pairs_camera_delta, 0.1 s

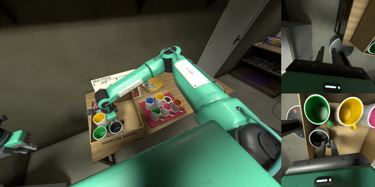R -176 164 595, -1 67 74, -53 -64 56, 17. L -506 252 427, 0 67 74, 92 -29 26, 26. Base. Head -22 48. Camera 799, 0 -67 -74

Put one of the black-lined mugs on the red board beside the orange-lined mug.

R: position x=-6 y=+2 z=-3 rotation rx=+0.0 ry=-0.7 rz=-0.3 | L: position x=+1 y=+0 z=+0 | base forward=+0 left=+0 turn_left=+0.0
